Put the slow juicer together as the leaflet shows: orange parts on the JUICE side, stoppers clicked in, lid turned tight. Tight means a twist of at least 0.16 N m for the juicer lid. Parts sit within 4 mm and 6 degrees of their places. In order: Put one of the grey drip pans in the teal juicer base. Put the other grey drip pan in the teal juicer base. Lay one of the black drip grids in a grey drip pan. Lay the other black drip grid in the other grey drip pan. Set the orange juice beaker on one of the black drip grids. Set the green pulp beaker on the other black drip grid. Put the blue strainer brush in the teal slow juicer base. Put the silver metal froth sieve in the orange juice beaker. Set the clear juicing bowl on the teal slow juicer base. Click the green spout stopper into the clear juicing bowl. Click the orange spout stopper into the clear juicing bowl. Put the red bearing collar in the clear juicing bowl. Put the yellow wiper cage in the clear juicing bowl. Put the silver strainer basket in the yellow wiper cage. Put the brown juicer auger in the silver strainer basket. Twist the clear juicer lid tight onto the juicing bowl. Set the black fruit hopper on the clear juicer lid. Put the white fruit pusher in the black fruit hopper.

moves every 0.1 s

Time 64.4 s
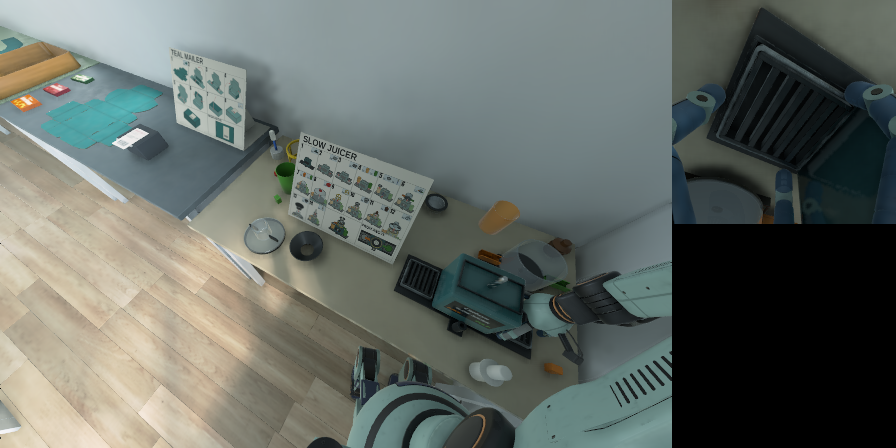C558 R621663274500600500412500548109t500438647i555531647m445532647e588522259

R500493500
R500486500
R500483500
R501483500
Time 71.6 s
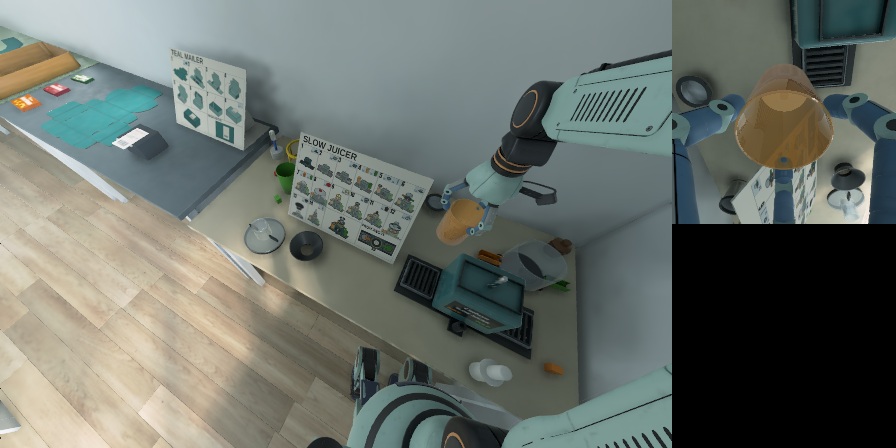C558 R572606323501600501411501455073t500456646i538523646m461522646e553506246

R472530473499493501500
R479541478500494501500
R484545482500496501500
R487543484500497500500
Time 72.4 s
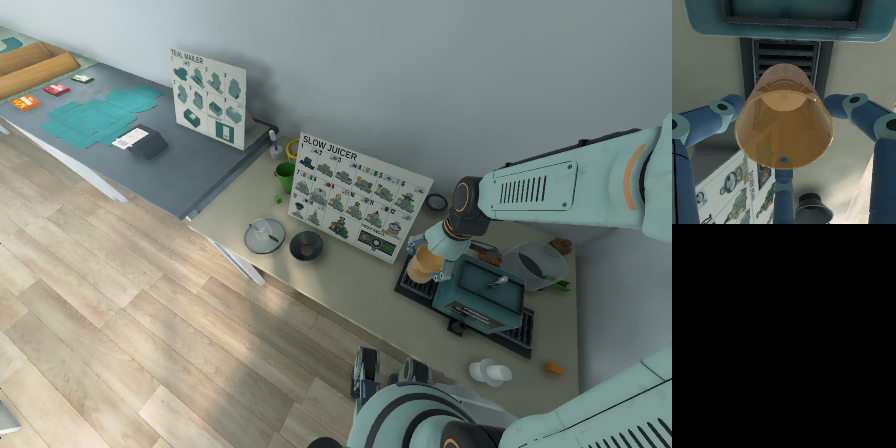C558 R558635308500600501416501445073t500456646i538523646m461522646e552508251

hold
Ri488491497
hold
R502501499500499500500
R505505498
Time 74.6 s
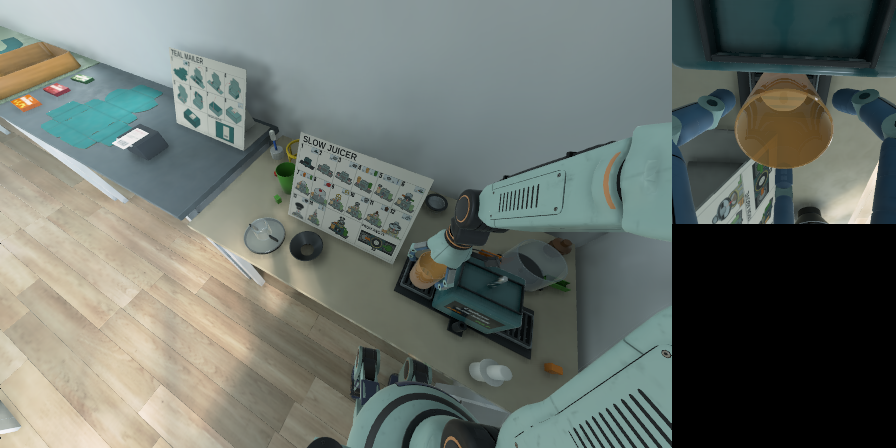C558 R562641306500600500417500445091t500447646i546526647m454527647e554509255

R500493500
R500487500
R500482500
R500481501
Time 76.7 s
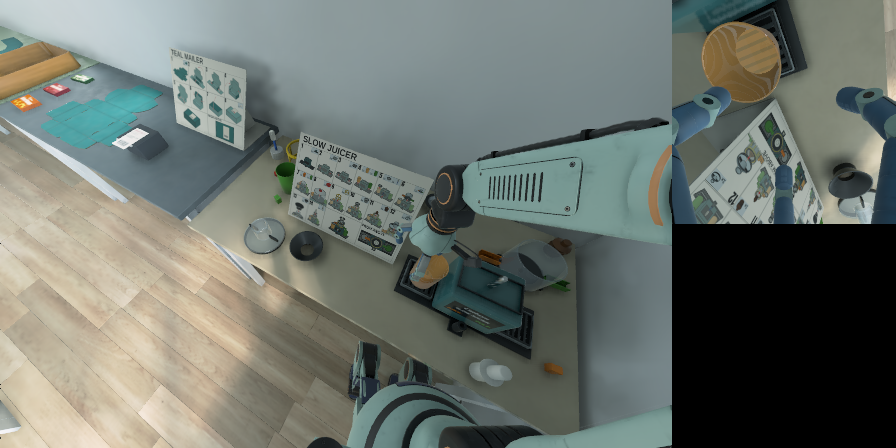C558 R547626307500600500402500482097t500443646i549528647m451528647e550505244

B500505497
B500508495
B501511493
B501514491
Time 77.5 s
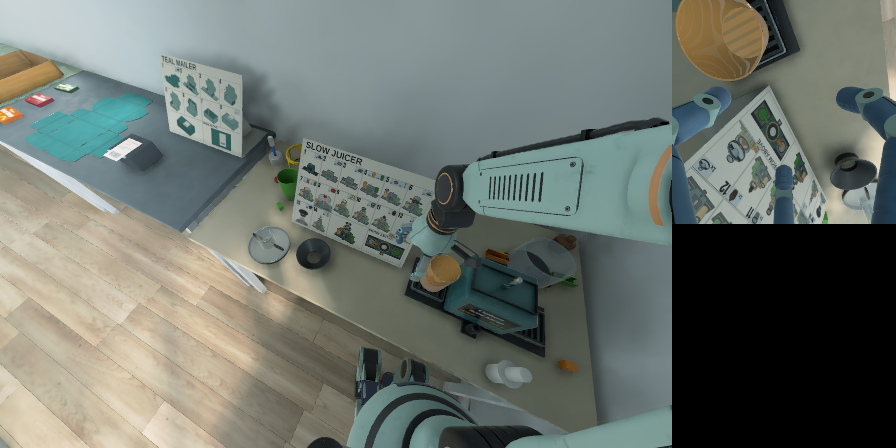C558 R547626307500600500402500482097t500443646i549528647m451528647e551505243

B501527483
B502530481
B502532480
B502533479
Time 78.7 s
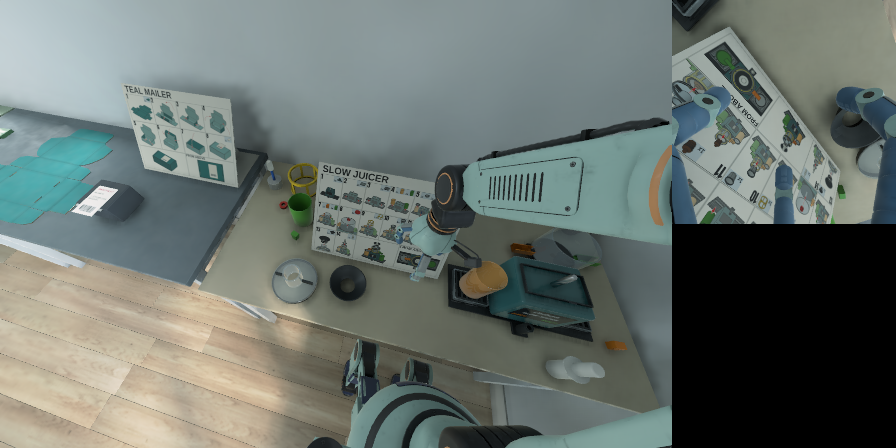C558 R547626307500600500402500482097t500443646i549528647m451528647e552505243

B503538476
B503537477
B502536478
B501534478
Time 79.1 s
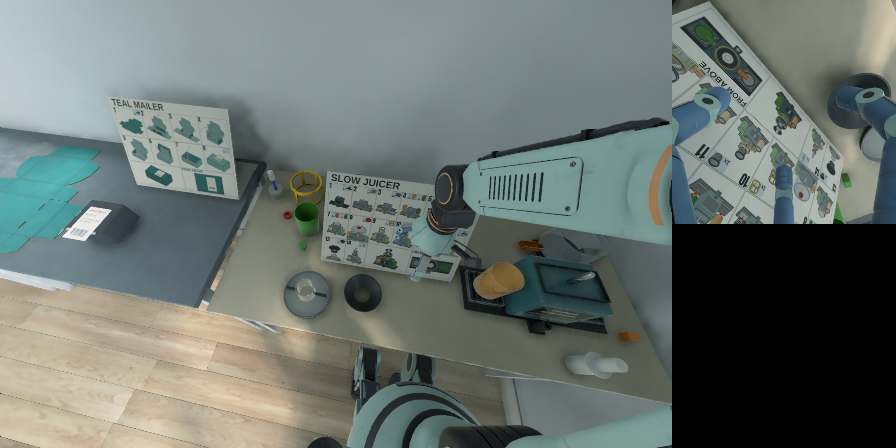C558 R547626307500600500402500482097t500443646i549528647m451528647e552505243

B502533479
B502531480
B502529482
B501527483
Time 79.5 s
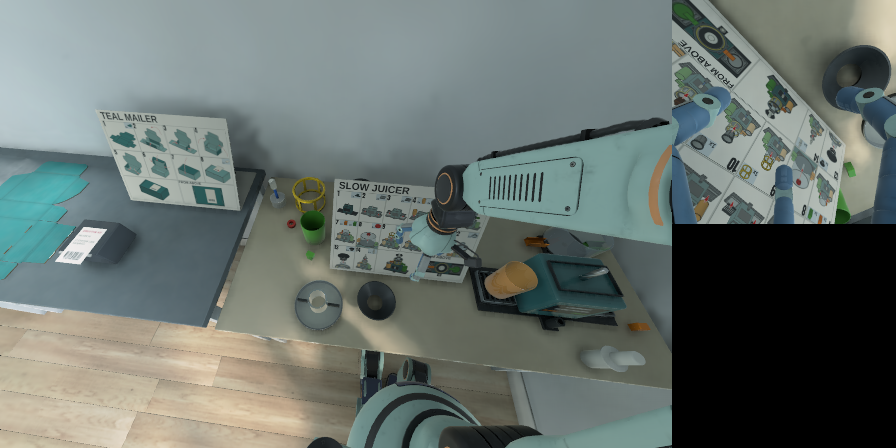C558 R547626307500600500402500482097t500443646i549528647m451528647e551505243

B501524485
B501522486
B501519488
B501516490
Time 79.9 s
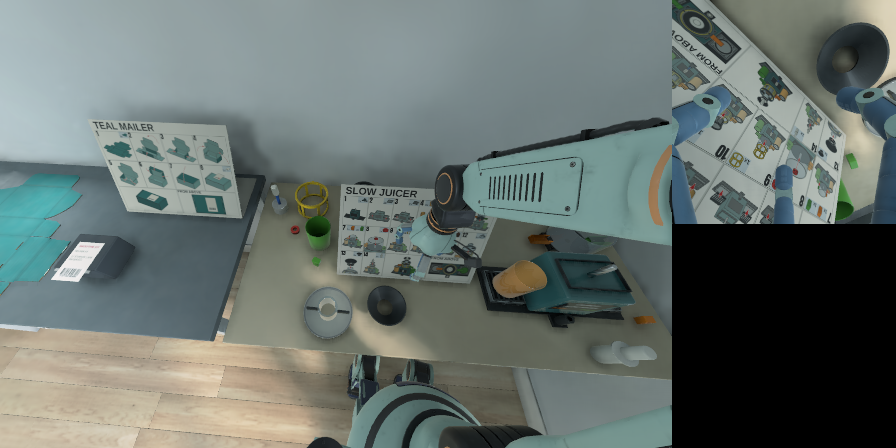C558 R548626307500600500402500482097t500443646i549528647m451528647e551505243

B500513492
B500510494
B500507496
hold
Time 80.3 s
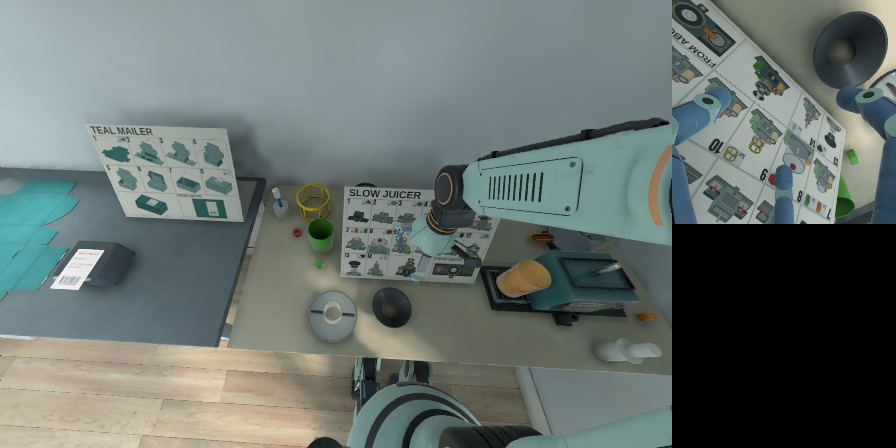C558 R547626307500600500402500482097t500443646i549528647m451528647e550505244

hold
hold
hold
hold
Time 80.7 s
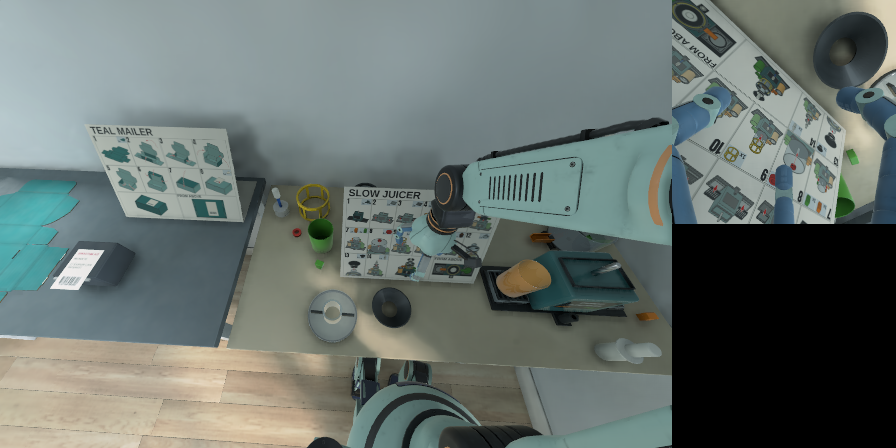C558 R547626307500600500402500482097t500443646i549528647m451528647e550505244

R495496503500503500500
R489491505500506500500
R482485509500510500500
R476479512500513500500
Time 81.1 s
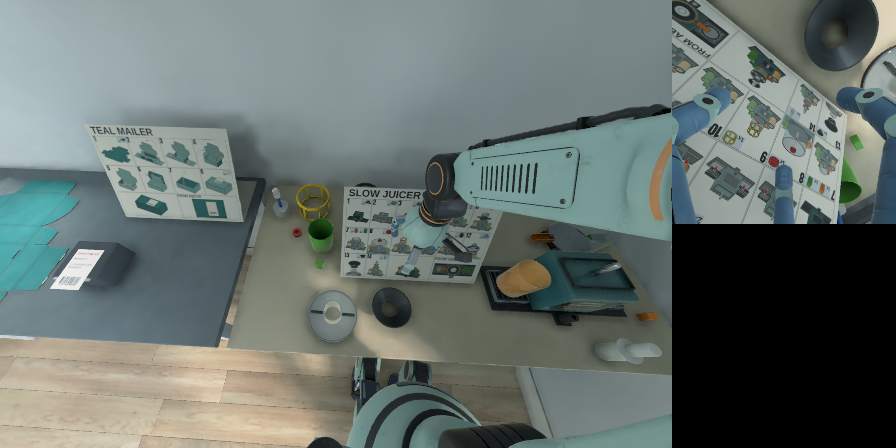C558 R541621310500600500400500494097t500443646i549528647m451528647e549505243

R470475515500516500500
R468474516500517500500
R467473516500518500500
R466472517500518501500
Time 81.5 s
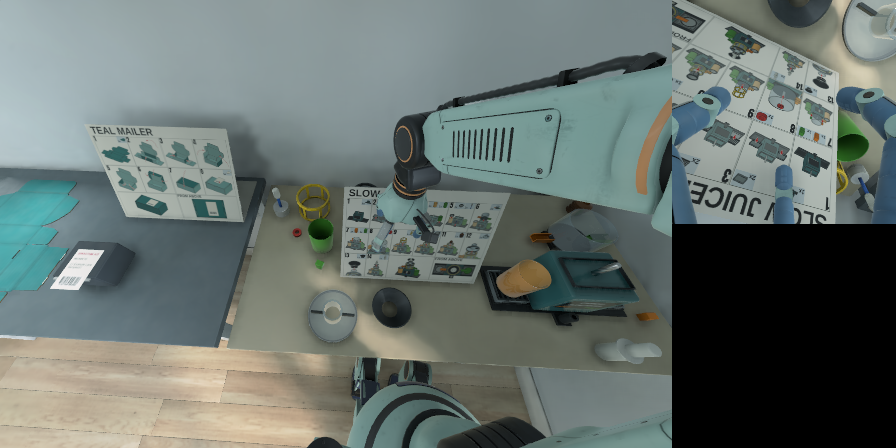C558 R527609317501600500402501520097t500443646i549528647m451528647e547505244

R467473517500518501500
R467474517500518500500
R467476516500518500500
R467479516500518501500
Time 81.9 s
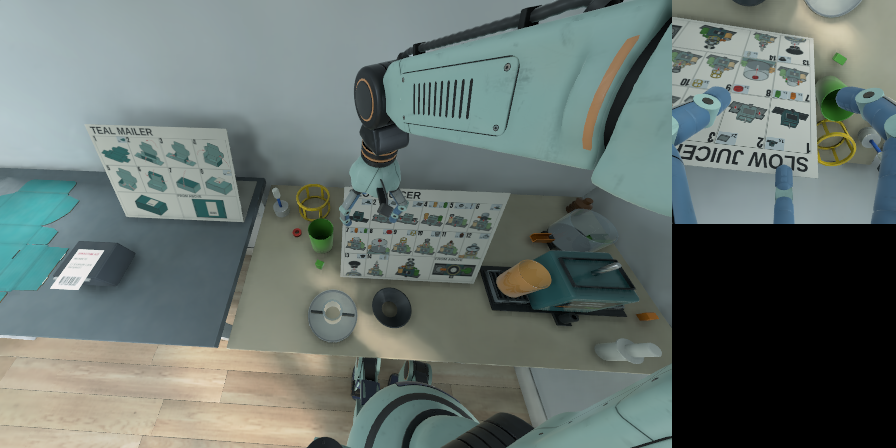C558 R513598324501600500411501546097t500443646i549528647m451528647e544507248

R467486516501518501500
R467492516501518500500
R467498516500518500500
R467504516500517501500
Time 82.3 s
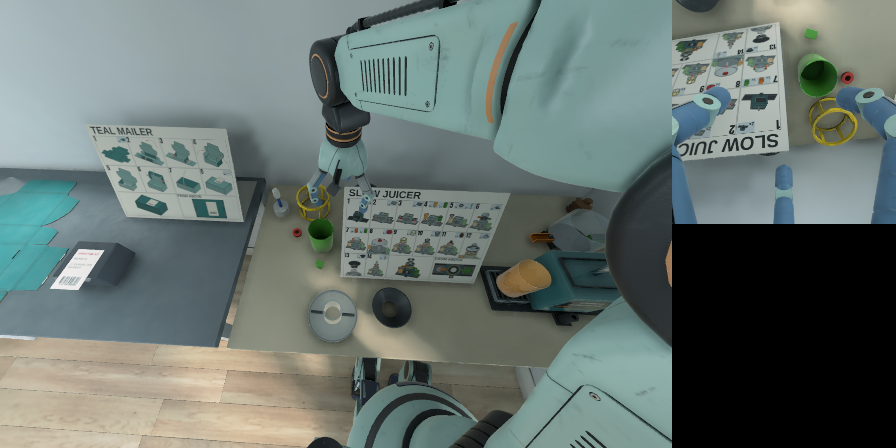C558 R498595331501600500427501569097t500443646i549528647m451528647e538510256

R467513516501517501500
R469522515501517501500
R478535511500512501500
R487546507500507500500
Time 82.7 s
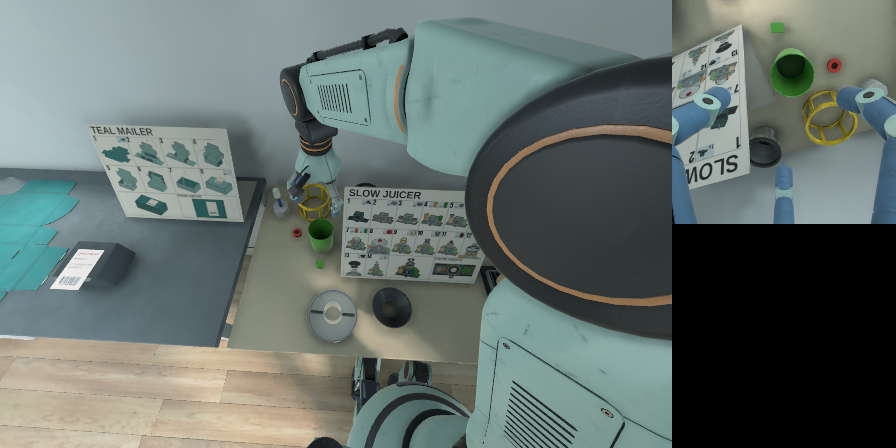C558 R487607337500600499444501583098t500443646i549528647m451528647e530517266

R492550503501504500500
R494550502501503501500
R495547502501503501500
R496541502500503500500
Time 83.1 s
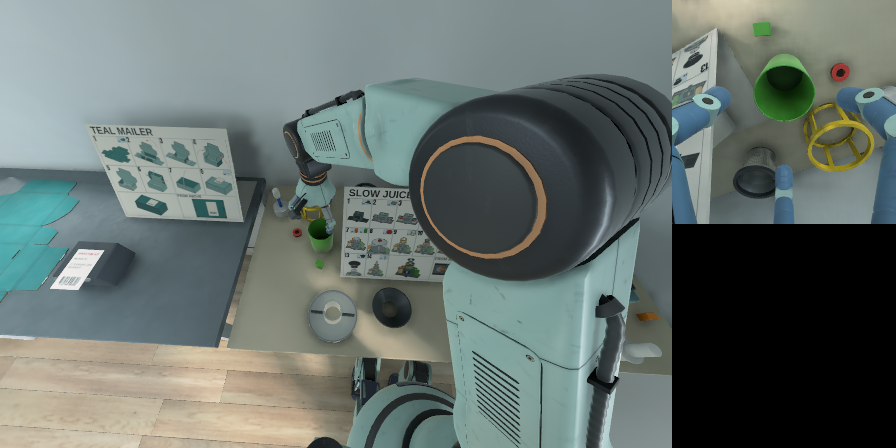C558 R484628338500600500448500586098t500443646i549528647m451528647e525523273

R497532501500502500500
R498521501
R499510500
hold
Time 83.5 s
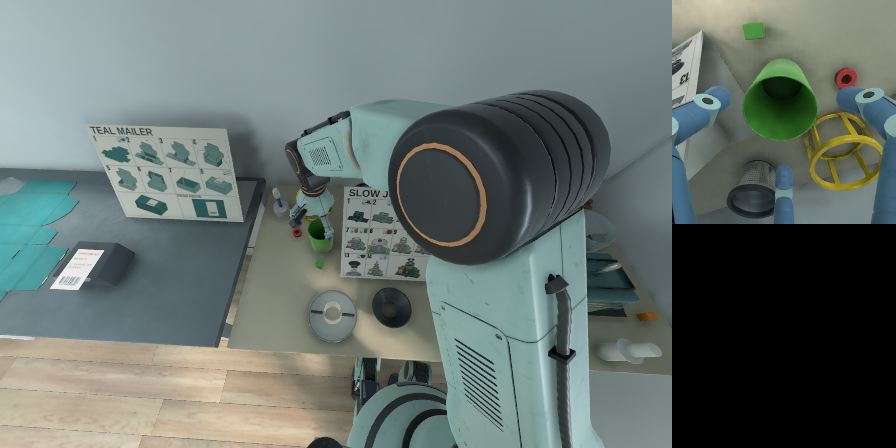C558 R483636338500600500449500586098t500443646i549528647m451528647e522527277

hold
hold
R502506500
R503513500500501501500
R503517500
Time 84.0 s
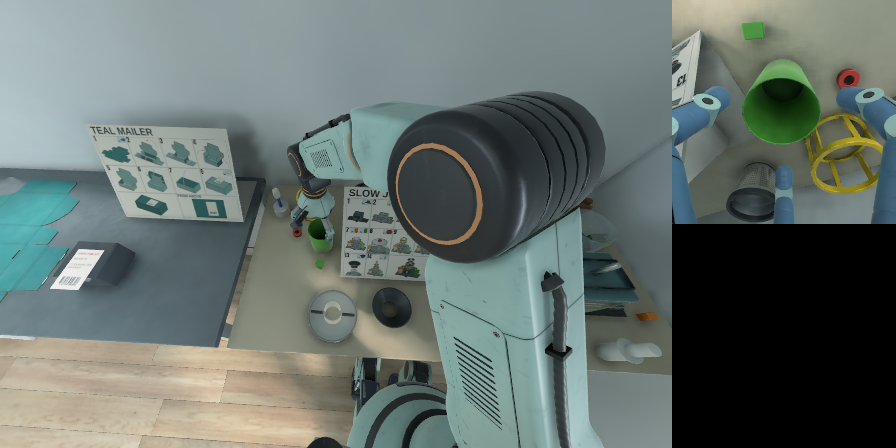C558 R484639339500600500450500586098t500443646i549528647m451528647e522528278

R502517499
R501516499
R500514500
R500508500
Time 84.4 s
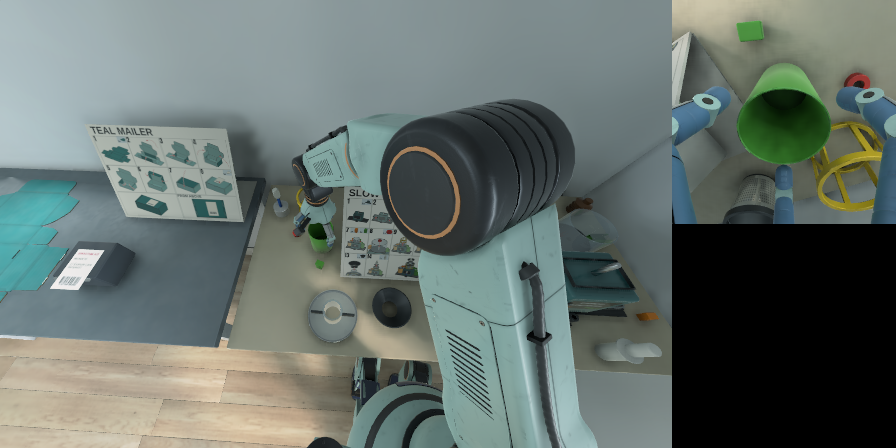C558 R484646338500600500450500587098t500443646i549528647m451528647e521531281

R500503500
hold
hold
Rt500507500i495497500m505497500
Rt500513500i489494500m510494500
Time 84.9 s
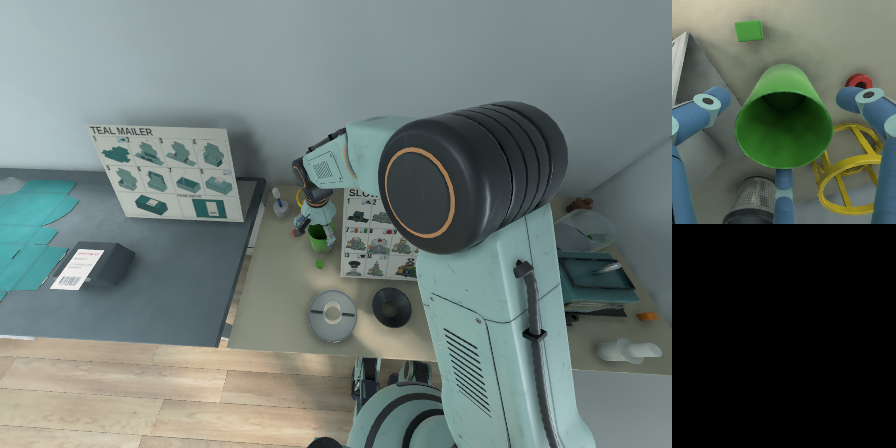C558 R484646338499600500450500587095t500444646i548528647m452528647e521531281

Rt500512500m510494500
Rt500511500i490494500m510494500
Rt500501500i498499500m502499500
Rt500504499i493496499m507496499
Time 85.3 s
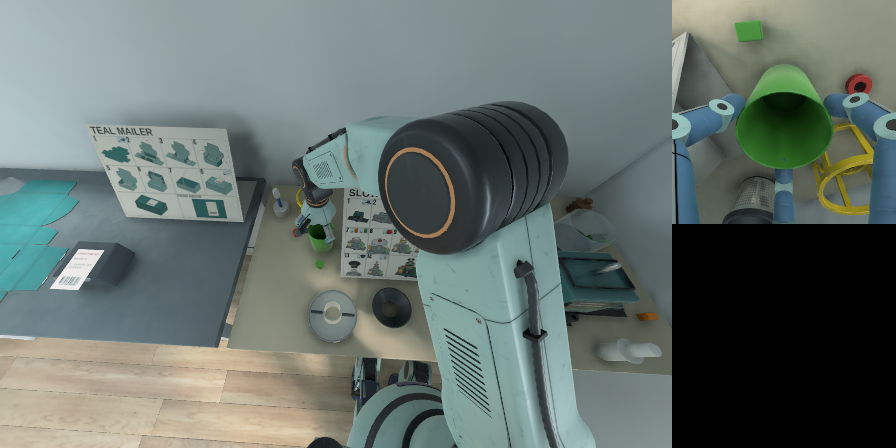C558 R484646338499600500450500587075t500455647i539523647m460523647e521531281

Rt500509498i488493497m512493497
Rt500511498i486491497m514492497
R500498500i486492497
R500491500
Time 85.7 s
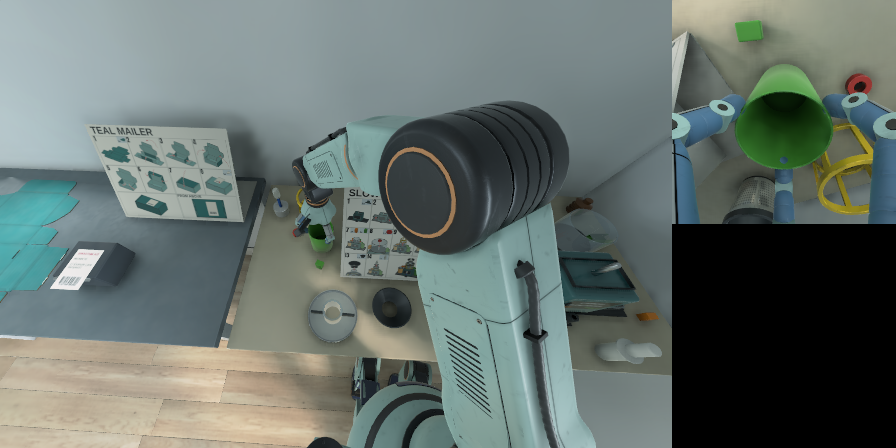C558 R484646338500600500450500587072t500456646i538522646m462522646e521531281

R500482500
R500470500
R500458500
R500451500
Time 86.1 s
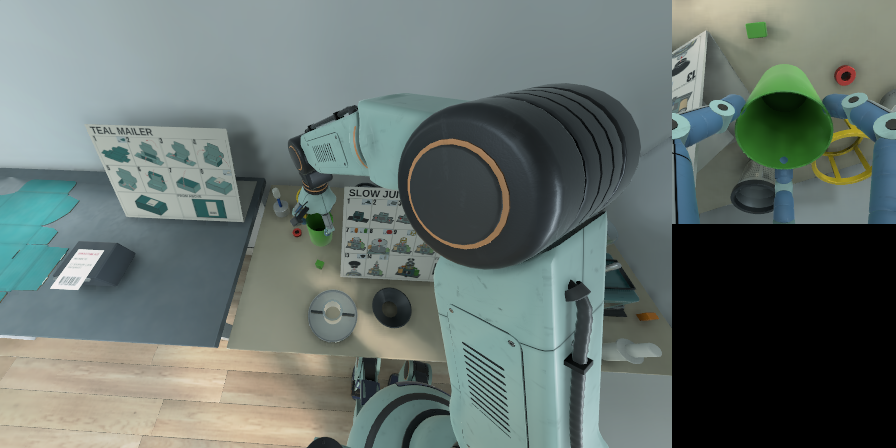C558 R484631338499600500450500587072t500456646i538522646m461522646e524526276

R500447501
R500446501
R500445500
R501446500
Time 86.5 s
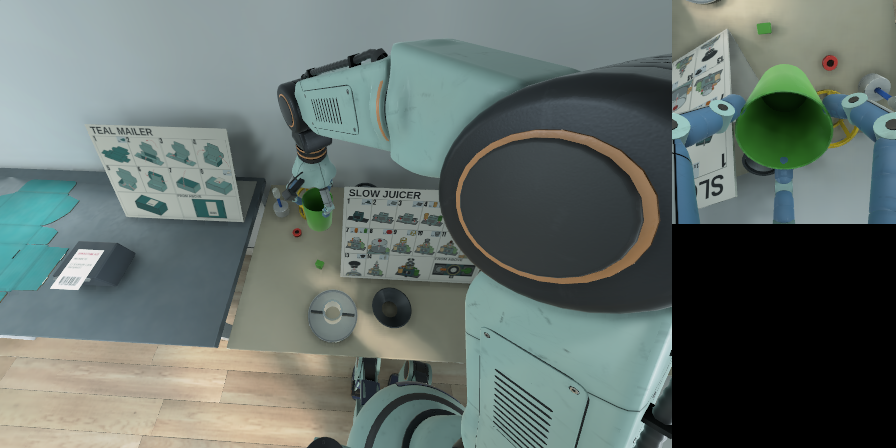C558 R485607338499600500450499586072t500456646i538522646m462522646e527519269

R502445500
R506447499500501499500
R511449498500502499500
R517450498500503500500
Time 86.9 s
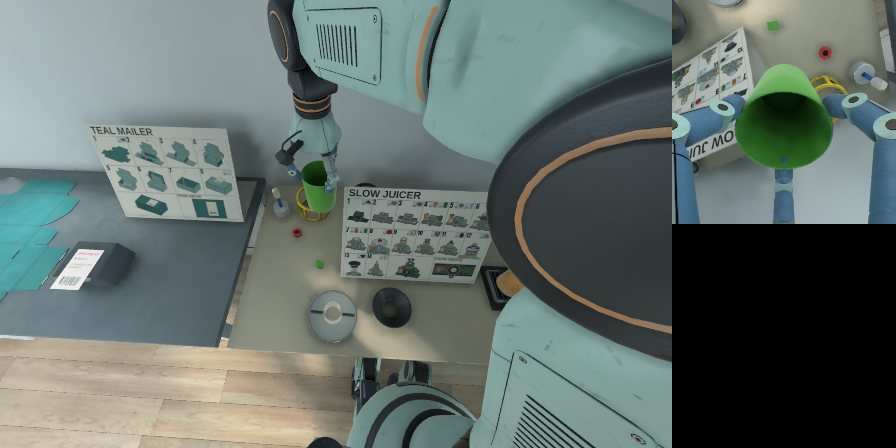C558 R488584337500600500451499587072t500456646i538522646m462522646e531515263

R522454497500504500500
R534470494500506500500
R546486491499508500500
R553497490499508500500
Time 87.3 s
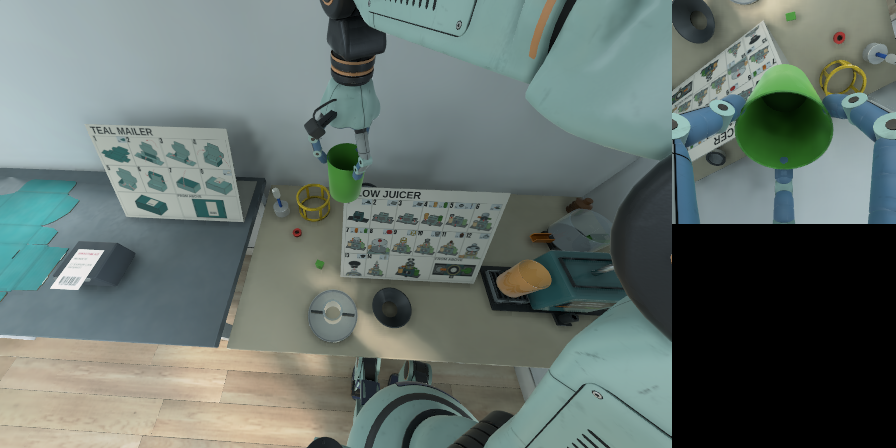C558 R505573334499600500460499592072t500456646i538522646m462522646e538510256

R554502490500509499500
R554504489500509499500
R553504489500509499500
R553504490500509499500
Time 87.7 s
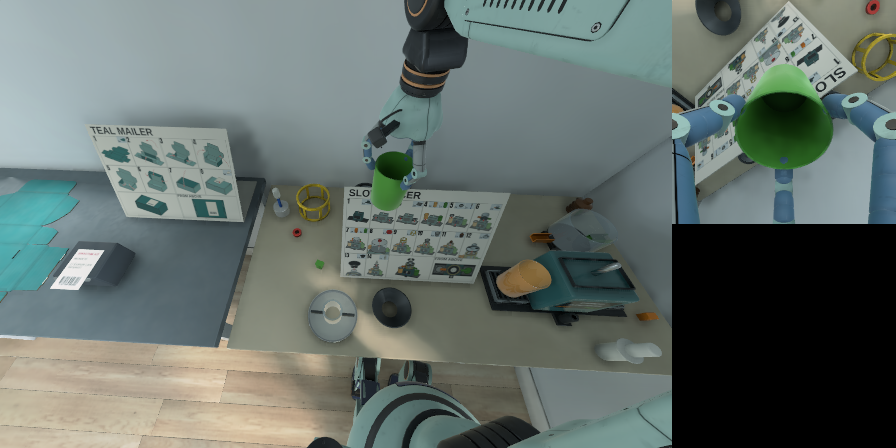C558 R528574329499600501473499596072t500456646i538522646m461522646e546506246

R554504490499509499500
R554504490499509499500
R554504490500509499500
R554504489500509499500
